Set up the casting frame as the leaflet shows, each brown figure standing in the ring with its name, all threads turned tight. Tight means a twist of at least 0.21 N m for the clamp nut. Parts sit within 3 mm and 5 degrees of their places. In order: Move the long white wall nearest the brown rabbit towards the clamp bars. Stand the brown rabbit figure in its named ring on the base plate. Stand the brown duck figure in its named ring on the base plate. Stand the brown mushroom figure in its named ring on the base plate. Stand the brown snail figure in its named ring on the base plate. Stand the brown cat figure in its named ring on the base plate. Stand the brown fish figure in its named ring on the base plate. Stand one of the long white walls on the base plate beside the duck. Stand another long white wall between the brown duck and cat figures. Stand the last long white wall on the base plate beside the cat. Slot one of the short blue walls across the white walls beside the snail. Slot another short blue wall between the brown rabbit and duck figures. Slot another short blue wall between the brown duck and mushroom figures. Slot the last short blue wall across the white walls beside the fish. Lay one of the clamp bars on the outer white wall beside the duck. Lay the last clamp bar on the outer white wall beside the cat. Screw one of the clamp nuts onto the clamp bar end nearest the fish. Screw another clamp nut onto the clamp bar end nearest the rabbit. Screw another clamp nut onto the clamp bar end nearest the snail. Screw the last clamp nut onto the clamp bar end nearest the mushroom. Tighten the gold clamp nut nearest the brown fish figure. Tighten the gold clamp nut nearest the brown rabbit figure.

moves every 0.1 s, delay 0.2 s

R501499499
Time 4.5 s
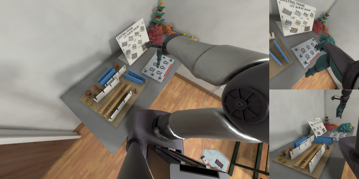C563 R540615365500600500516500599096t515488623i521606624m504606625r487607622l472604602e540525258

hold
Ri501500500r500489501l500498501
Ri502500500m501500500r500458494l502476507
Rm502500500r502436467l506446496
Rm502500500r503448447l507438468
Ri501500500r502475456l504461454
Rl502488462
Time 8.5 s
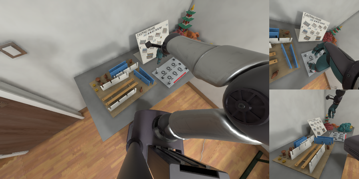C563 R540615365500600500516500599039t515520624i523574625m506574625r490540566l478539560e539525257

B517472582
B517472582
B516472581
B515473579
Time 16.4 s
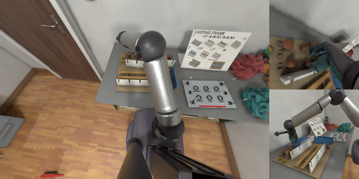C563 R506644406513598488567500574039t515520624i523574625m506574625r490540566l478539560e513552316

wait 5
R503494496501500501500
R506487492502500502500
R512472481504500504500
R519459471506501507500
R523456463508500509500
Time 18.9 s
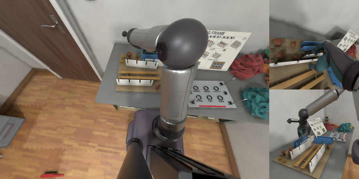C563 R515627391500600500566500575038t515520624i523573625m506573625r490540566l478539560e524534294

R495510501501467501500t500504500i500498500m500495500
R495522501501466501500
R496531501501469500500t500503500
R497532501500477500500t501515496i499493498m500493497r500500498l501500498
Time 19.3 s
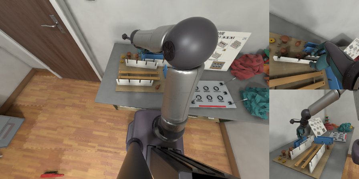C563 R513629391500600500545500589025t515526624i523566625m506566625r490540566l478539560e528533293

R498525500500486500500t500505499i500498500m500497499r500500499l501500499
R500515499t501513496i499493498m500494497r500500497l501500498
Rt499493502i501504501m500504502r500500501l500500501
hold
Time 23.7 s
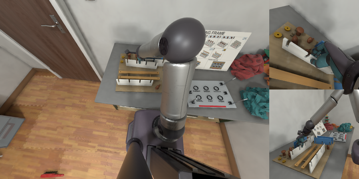C563 R512648392500600501515499599003t515537624i524555625m506555625r490541558l478541553e527537301

R500471480500495501500t501513496r499502499
R501480470500492500500
R500494465500491500500
R500506471500493500500
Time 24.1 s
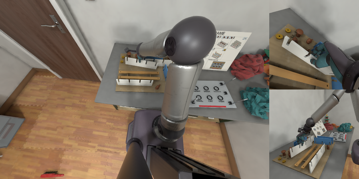C563 R511642390500600501513499599003t515537624i524555625m506555625r490542556l478541551e531534296

R500512481500495500500
R500511490
hold
hold
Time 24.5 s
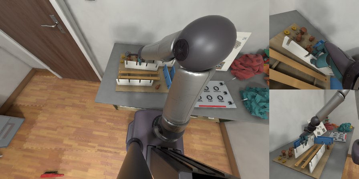C563 R511642381500600501505499600003t515537624i524555625m506554625r490543556l478542551e532531290

hold
hold
hold
hold
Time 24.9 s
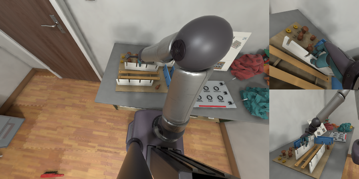C563 R511644380500600501504499600003t515537624i524555625m506555625r490543556l478542551e531531290

hold
Rm499491496
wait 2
R501500499500499498500
R501501500501498497500
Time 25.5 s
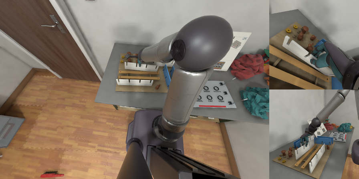C563 R511644380500600501504499600003t515536624i524555625m506554626r490543556l478542551e531531290

R500502500501498496500
R500502500501497495500
R500504500
R501505500
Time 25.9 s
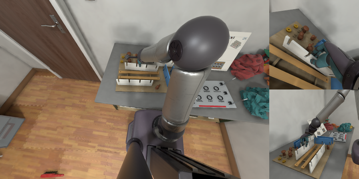C563 R511645380503600501502499600003t515536624i524555625m506554626r490543556l478542551e530532291

R501506499
R501506499
hold
R501503499
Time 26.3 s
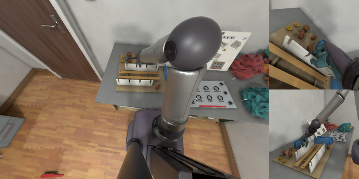C563 R511646380505600501501498600003t515536624i524555625m506554626r490543556l478542551e528532292

hold
R500501499t500513496m500491495
hold
hold
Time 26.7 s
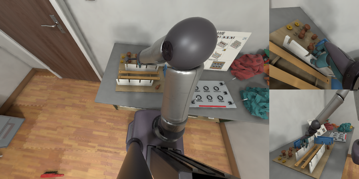C563 R511648380505600501501499600003t515536624i524555625m506554626r490543556l478542551e527533292

R501499499
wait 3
R501500499
R501501499
R501502499
hold
R501499499
hold
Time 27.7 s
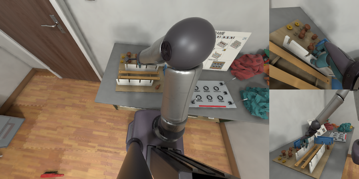C563 R511648381505600502501498600003t515536625i524555625m506554625r490543556l478542551e526533293

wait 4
Rt499510497i499497499m499493496
Rt500503499i500499500m500498499
Rt500499500i500501500m500501500
Rt500497500i500503500m500503500
Rt500495500i500505500m500505500
Rt500494500i500508500m500509500r500498504l500500503
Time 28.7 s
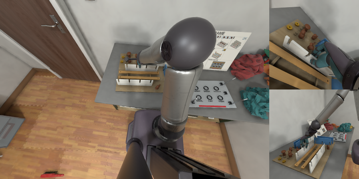C563 R511648381505600501501498600005t515535625i524556625m507554625r490543556l478542551e526533293

Rt500496500i500505500m500507500r500499504l500499503
Rt500499500r500498507l501498506
Rm500501500
Rr500500504l500500503
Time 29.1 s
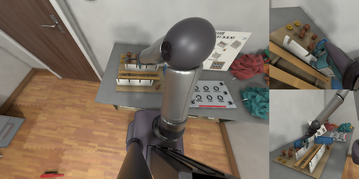C563 R511648381506600501501499600018t515529625i524563625m506563625r490541559l478541553e526533293

R500498499r500500502l500500502
R500493499r500500502
R500487501501501499500t500495500i500506500m500505500
R499477507500504497500t500489500i500512500m500511500l501500501
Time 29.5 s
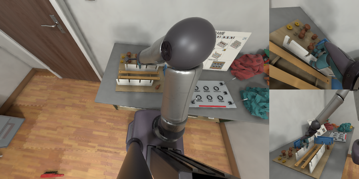C563 R511648380506600501501499600019t515530625i524563625m506564625r490541564l478540557e526533293

R497472515500508494500r500500501
R495475528498514489500m500507500
R493485537497518486500
R492497541497519484500
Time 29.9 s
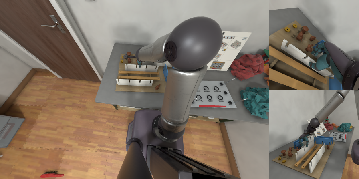C563 R511643383508600502504498600037t515521625i524573625m506572625r490540565l479540559e528532291

R492506538497518485500
R494511529498514488500
R496512518498509492500
hold
